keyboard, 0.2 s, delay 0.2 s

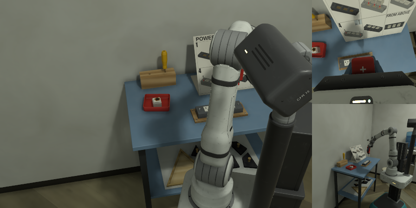R 314 722 1134, -3 91 42, 100 0 7, 42. Base. Camera 958, -4 62 78, 100 6 0

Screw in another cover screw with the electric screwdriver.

> a43 r1 s5 e1 x10
